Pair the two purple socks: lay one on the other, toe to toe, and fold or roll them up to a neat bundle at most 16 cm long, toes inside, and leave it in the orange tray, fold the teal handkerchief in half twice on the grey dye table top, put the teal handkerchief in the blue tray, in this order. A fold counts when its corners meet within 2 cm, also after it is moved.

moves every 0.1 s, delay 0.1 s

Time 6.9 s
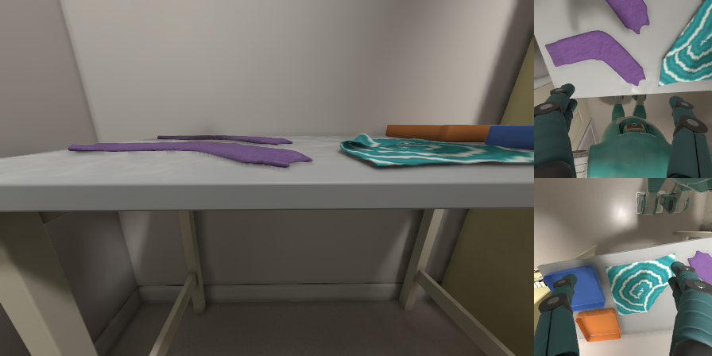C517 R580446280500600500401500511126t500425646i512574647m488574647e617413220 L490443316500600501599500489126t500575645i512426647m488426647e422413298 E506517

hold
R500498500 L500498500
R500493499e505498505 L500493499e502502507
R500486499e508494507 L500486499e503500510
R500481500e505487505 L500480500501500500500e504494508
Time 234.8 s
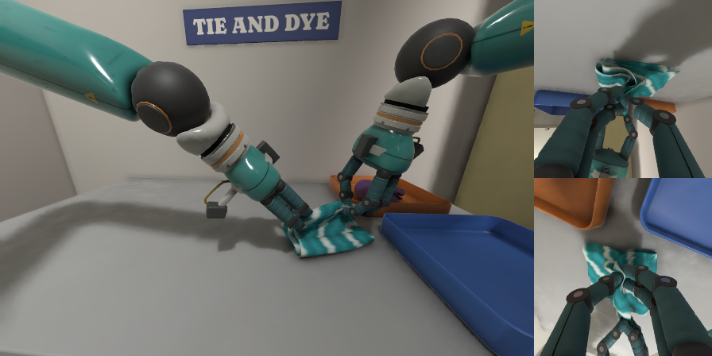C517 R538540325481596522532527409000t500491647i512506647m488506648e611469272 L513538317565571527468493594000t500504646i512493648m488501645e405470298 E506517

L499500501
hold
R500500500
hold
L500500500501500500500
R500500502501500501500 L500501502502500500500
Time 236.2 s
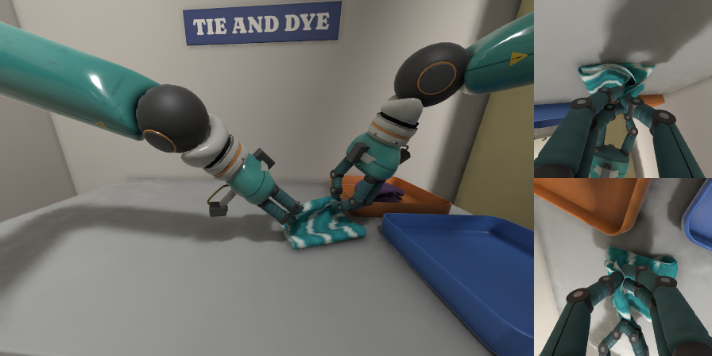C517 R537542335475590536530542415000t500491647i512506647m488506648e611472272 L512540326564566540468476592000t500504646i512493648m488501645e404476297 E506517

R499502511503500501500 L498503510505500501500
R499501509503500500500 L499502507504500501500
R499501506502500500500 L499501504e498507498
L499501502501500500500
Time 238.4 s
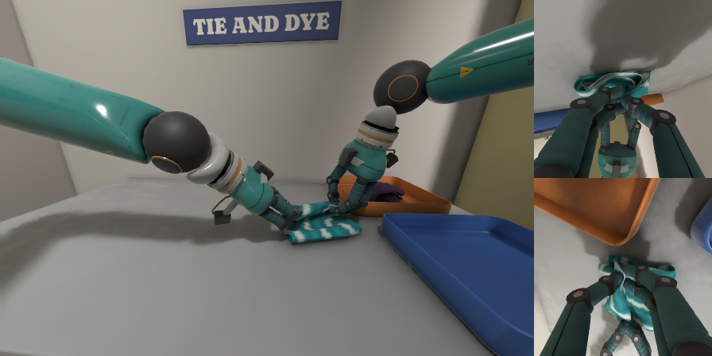C517 R537546337480595525531531410000t500491647i512506647m488506648e606474276 L512544328567562541468473591000t500504646i512493648m488501645e402485295 E506517

R499485493494500498500 L500485494490499500500
R500480490492500497500 L501481491486499500500
R501478486492500497500 L502479487485500500500e504464504
R502480483492500497500e499484500 L503479484486500500500e504466502
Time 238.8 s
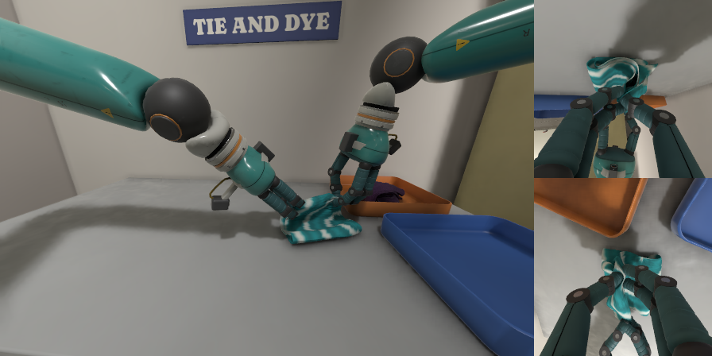C517 R537539334483597516532521408000t500491647i512506647m488506648e604470277 L513537325566568531467489594000t500504646i512493648m488501645e403476296 E506517

R503481480493500498500 L504480482488500500500e504473501
R504482478494500498500 L505482480489500500500e503479500
R506487476495500498500 L505486478490500501500e503484500
R506487477496500499500 L505487479490500501500e504486500
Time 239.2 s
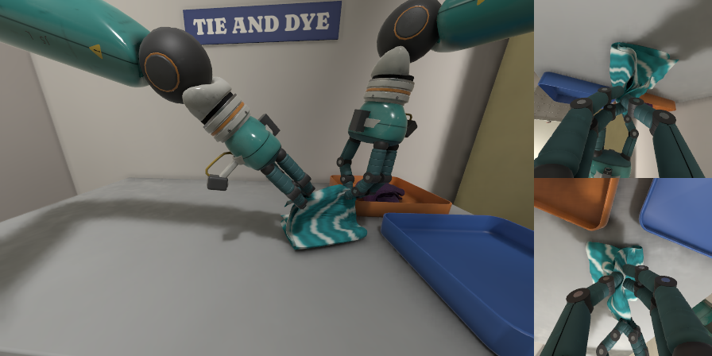C517 R539531325487599507533511406000t500491647i512506647m488506648e606464276 L514529316566573519467505594000t500504646i512493648m488501645e404464297 E506517

R507494475 L506494477490501501500e505492502
R507499475498500499500 L507499476490501501500e507497503
R507505475499500500500 L508504477491501501500e507502504
R507508476501500500500 L507508478494501500500e507505504
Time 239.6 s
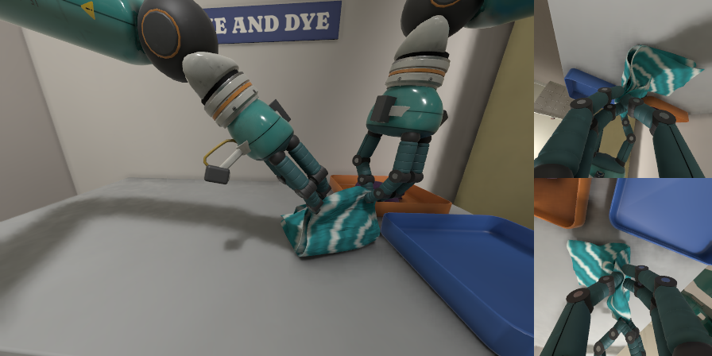C517 R542529314488599504533507406000t500491647i512506647m488506648e611461272 L517526306565576508468518593000t500504646i512493648m488501645e407460298 E506517

R507515477 L505515479495500500500
R505517482 L505517483
R502519491498500500500 L503519490499500499500
R500520500496500499500 L500520499500500497500
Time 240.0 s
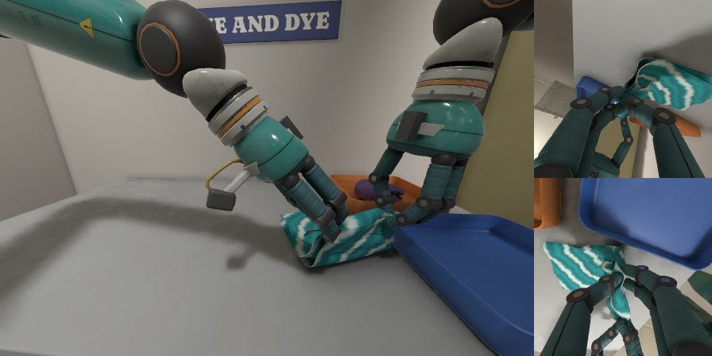C517 R544535305488599504533508406000t500491647i512506647m488506648e616462267 L519533298565576503468524592000t500504646i512493648m488501645e410464300 E506517

R497516512495500499500 L497516511502499497500
R495511520496500499500 L494512518503499497500e493507497
R494507524498500499500 L493508521505499497500e493503496
R494506524 L494506521506499497500
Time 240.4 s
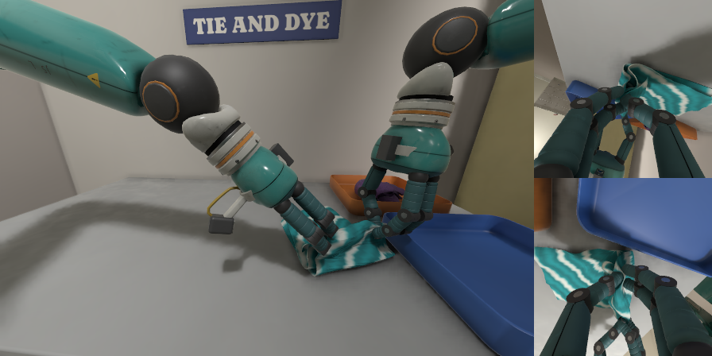C517 R543541310489599498533502406000t500491647i512506647m488506648e612467271 L518539303569573506468522592000t500504646i512493648m488501645e408470299 E506517

R495506521502500500500 L494506520506499498500
R495507519503500501500 L494507518507499498500
R496506518504500501500 L495506516508499498500
R496506517505500502500 L496506514507500499500
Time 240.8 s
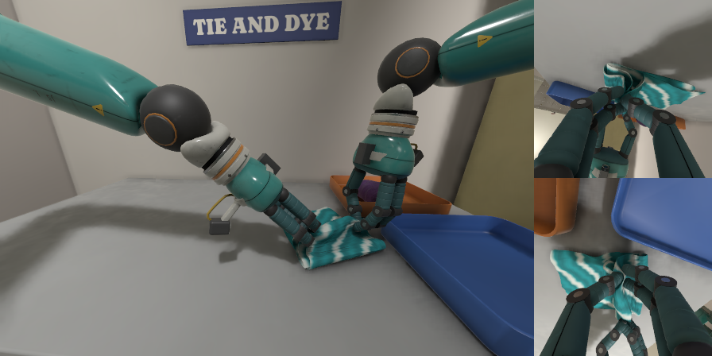C517 R541544320489599501533504406000t500491647i512506647m488506648e607470276 L515542312571569514468514594000t500504646i512493648m488501645e405474297 E506517

R497504515506500502500 L496505514506500499500
R497503515506500502500 L497504514506500499500
R497503514505501501500 L496503513506500500500e498503499
R497503513505500501500 L496502512505500501500e499501500
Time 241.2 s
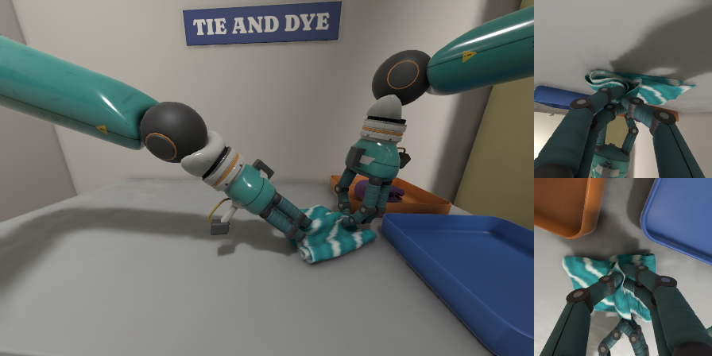C517 R539546327486599509533513406000t500491647i512506647m488506648e605472277 L514544318572566520468506595000t500504646i512493648m488501645e403478296 E506517

R498502510504500501500e498499501 L497501509504499500500e499502499
R499501506 L499501506503499500500e499502499
R500500503501500501500 Le500500500
R500501501
